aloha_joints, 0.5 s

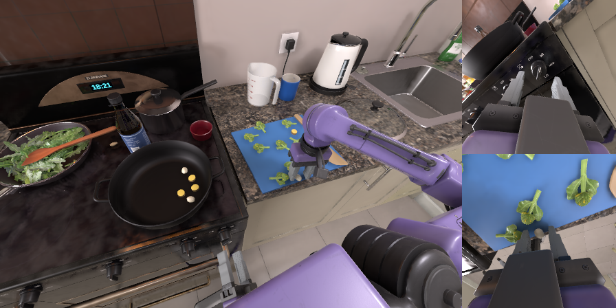R joints 129 105 55 136 -52 -122 95, 334 -372 943, 0 1 -100, -34 -94 -1, 37. L joints -12 12 94 105 106 -90 64, 238 -90 848, 99 -17 0, -11 -63 -77, 56. Torso joints 733. Base. Head -26 50. Camera 119 -34 1445, 58 -28 -77, -44 -90 0
[-0.209, 0.218, 1.644, 1.841, 1.854, -1.576, 1.125, 0.60, 2.244, 1.825, 0.964, 2.370, -0.909, -2.122, 1.662, 0.40, 0.733, 0.000, 0.000, 0.000, -0.452, 0.872]

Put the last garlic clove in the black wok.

[-0.209, 0.218, 1.644, 1.840, 1.854, -1.576, 1.125, 0.60, 2.237, 1.832, 0.936, 2.370, -0.955, -2.088, 1.644, 0.35, 0.734, 0.000, 0.000, 0.000, -0.451, 0.871]
